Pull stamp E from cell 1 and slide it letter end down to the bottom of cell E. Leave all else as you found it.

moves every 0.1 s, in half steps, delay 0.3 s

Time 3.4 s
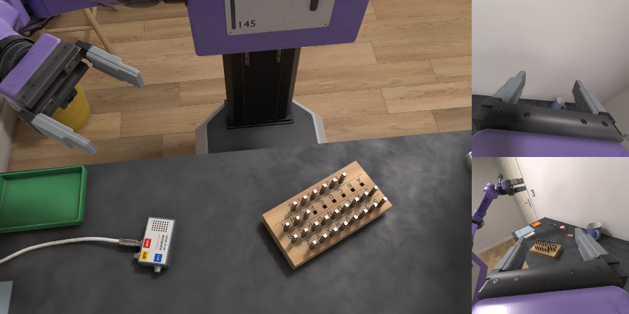C564 R457596311589507455455507411094e379635402 L588561283472507404409466524094e641597400

hold
R506502502498498504500
R516504502496496512500
R536510503493490522500
R556516502491486532500
R574522504487482538500
R584526503487482542494
R590526505485480544500
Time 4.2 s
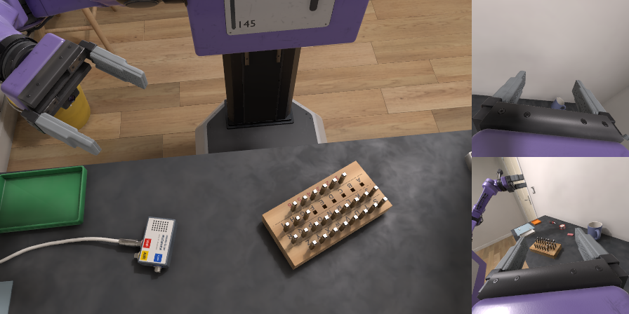C564 R459596312589511457456504410094e378633401 L588561283472507404409466524094e641597400

R592528505485480546492
R590528505485480546500
R590530503485482544492
R588530503485482544500
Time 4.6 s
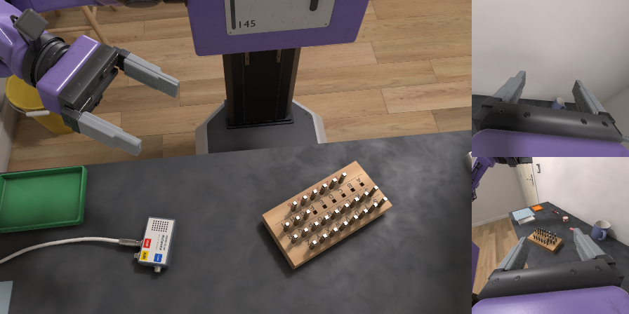C564 R471600312589527464466489407088e376622392 L588561283472507404409466524094e641597400

R588530503485480544493
R588530503487480546500
R588530503487480544492
R586532503487480544500
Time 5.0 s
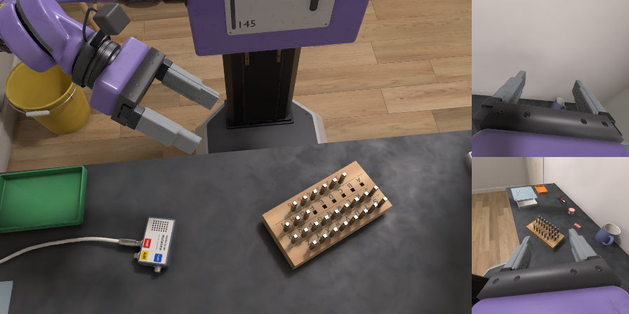C564 R485605313584546470480475405072e377606379 L588561283472507404409466524094e641597400

R586534503485480544492
R584534503487480546500
R584536501487480546493
R582536502487480546500
